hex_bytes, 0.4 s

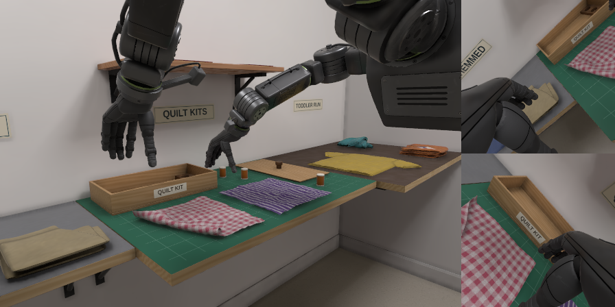R -33 204 864, -1 100 1, -76 -1 65, 81, tips 13 -10 103, 18 89 104, 3 90 105, -11 90 102, -24 88 86. L -159 102 520, 0 100 0, 67 0 -75, 81, tips 13 10 103, 18 -89 104, 3 -90 105, -11 -90 102, -24 -88 86. Base. Camera 336, 0 19 98, 100 2 0

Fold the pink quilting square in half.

7F17EE80180880A810000800800800800800800800800800800800800800800800800800800800800800000800800800800800800800800800800800800800800800800800800
